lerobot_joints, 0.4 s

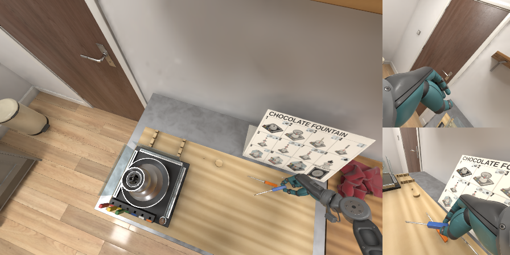R joints -54 36 28 109 95 -49 -41, 239 -410 116, -10 43 -90, 97 23 0, 1, tips 16 35 124, 16 57 126, 6 45 63, -10 43 56. L joints -50 4 87 127 124 -80 16, 158 490 467, 53 -77 -34, -82 -57 0, 14, tips 15 -32 124, 21 -61 125, 4 -61 125, -13 -61 122. Torso joints 531. Base. Head 0 68. Camera 217 0 870, 37 0 -93, 0 -100 0
{"right_j1.pos": -54.2, "right_j2.pos": 36.1, "right_j3.pos": 27.9, "right_j4.pos": 109.2, "right_j5.pos": 94.9, "right_j6.pos": -49.4, "right_j7.pos": -40.6, "right_grip.pos": 1, "right_thumb_x.pos": 16.3, "right_thumb_y.pos": 34.8, "right_thumb_z.pos": 124.4, "right_index_x.pos": 16.0, "right_index_y.pos": 57.4, "right_index_z.pos": 125.7, "right_middle_x.pos": 6.4, "right_middle_y.pos": 44.6, "right_middle_z.pos": 63.2, "right_ring_x.pos": -10.1, "right_ring_y.pos": 43.3, "right_ring_z.pos": 56.1, "left_j1.pos": -49.7, "left_j2.pos": 4.1, "left_j3.pos": 87.3, "left_j4.pos": 127.4, "left_j5.pos": 124.0, "left_j6.pos": -80.1, "left_j7.pos": 16.0, "left_grip.pos": 14, "left_thumb_x.pos": 14.9, "left_thumb_y.pos": -32.3, "left_thumb_z.pos": 124.2, "left_index_x.pos": 21.2, "left_index_y.pos": -61.4, "left_index_z.pos": 125.2, "left_middle_x.pos": 3.8, "left_middle_y.pos": -60.9, "left_middle_z.pos": 125.2, "left_ring_x.pos": -12.9, "left_ring_y.pos": -61.2, "left_ring_z.pos": 121.7, "t1.pos": 531.1, "forward.pos": 0.0, "left.pos": 0.0, "turn_left.pos": 0.0, "pan.pos": 0.0, "tilt.pos": 68.2}

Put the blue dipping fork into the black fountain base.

{"right_j1.pos": -47.2, "right_j2.pos": 45.3, "right_j3.pos": 16.9, "right_j4.pos": 119.3, "right_j5.pos": 80.1, "right_j6.pos": -47.9, "right_j7.pos": -30.8, "right_grip.pos": 0, "right_thumb_x.pos": 17.3, "right_thumb_y.pos": 40.7, "right_thumb_z.pos": 122.4, "right_index_x.pos": 17.1, "right_index_y.pos": 50.0, "right_index_z.pos": 123.2, "right_middle_x.pos": 6.3, "right_middle_y.pos": 44.5, "right_middle_z.pos": 63.7, "right_ring_x.pos": -10.1, "right_ring_y.pos": 42.4, "right_ring_z.pos": 57.2, "left_j1.pos": -49.7, "left_j2.pos": 4.1, "left_j3.pos": 87.3, "left_j4.pos": 127.4, "left_j5.pos": 124.0, "left_j6.pos": -80.1, "left_j7.pos": 16.0, "left_grip.pos": 15, "left_thumb_x.pos": 14.9, "left_thumb_y.pos": -32.1, "left_thumb_z.pos": 124.2, "left_index_x.pos": 21.3, "left_index_y.pos": -61.2, "left_index_z.pos": 125.2, "left_middle_x.pos": 3.8, "left_middle_y.pos": -60.8, "left_middle_z.pos": 125.2, "left_ring_x.pos": -12.8, "left_ring_y.pos": -61.2, "left_ring_z.pos": 121.6, "t1.pos": 531.0, "forward.pos": 0.0, "left.pos": 0.0, "turn_left.pos": 0.0, "pan.pos": 0.0, "tilt.pos": 68.2}
